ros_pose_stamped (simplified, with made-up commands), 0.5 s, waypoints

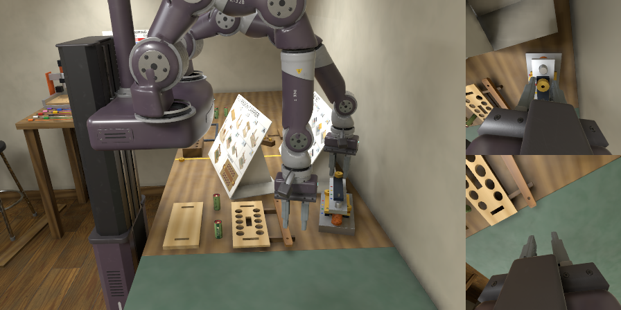R 348 -200 991, 0 0 -100, 97 -25 0, 33. L 534 91 981, 0 0 -100, 90 -43 0, 31. Base. Camera 213 -952 1488, -1 92 -39, 100 0 -3
right_pose: {position: {x: 0.3484, y: -0.2002, z: 0.9911}, orientation: {x: 0.791, y: 0.612, z: 0.002, w: 0.001}}
right_gripper: {position: 0.0327}
left_pose: {position: {x: 0.5337, y: 0.0909, z: 0.9805}, orientation: {x: -0.846, y: -0.533, z: -0.001, w: 0.002}}
left_gripper: {position: 0.0315}
base: {forward: 0.0000, left: 0.0000, turn_left: 0.000}

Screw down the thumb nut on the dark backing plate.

right_pose: {position: {x: 0.3482, y: -0.2002, z: 0.9912}, orientation: {x: 0.791, y: 0.612, z: 0.003, w: 0.001}}
left_pose: {position: {x: 0.5338, y: 0.0911, z: 0.9806}, orientation: {x: -0.546, y: -0.838, z: 0.000, w: 0.001}}
base: {forward: 0.0000, left: -0.0001, turn_left: 0.000}
